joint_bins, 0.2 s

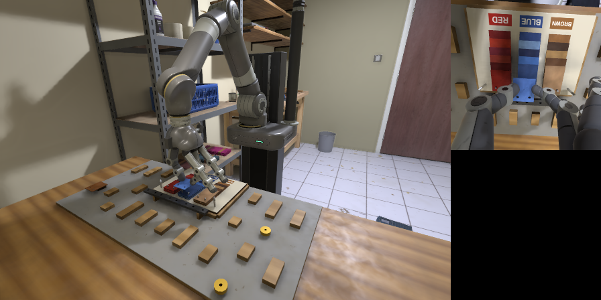R joints 11 24 16 107 -25 61 -98, 566 18 90, -3 -1 -100, -1 100 -1, 23, tips 0 -25 176, 30 121 160, 0 22 178, -30 121 160. Torso joints 662. Base. Camera 1014 457 408, -79 -51 -35, -53 85 -3

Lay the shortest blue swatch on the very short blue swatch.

126 129 128 132 129 122 133 34 128 128 128 128 128 128 128 128 128 128 128 128 128 128 128 128
